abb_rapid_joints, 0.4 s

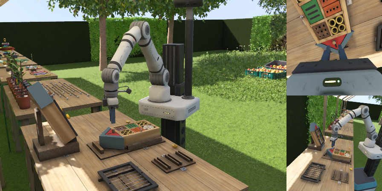R joints -5 34 95 -1 51 -133, 625 50 146, 0 -1 -100, 66 75 -1, 26. Torso joints 496. Base. Camera 1599 877 594, -81 -53 -25, -54 84 -2
MoveAbsJ [-5.3,34.4,95.0,-0.6,50.6,-133.0], vmax, fine, tool0;
g_MoveTo 25.6;
Set_torso [496.1];
Set_base [0.0,0.0,0.0];

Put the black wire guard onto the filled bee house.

MoveAbsJ [-5.3,34.3,95.2,-0.6,50.5,-132.9], vmax, fine, tool0;
Set_base [-50.0,0.0,0.0];
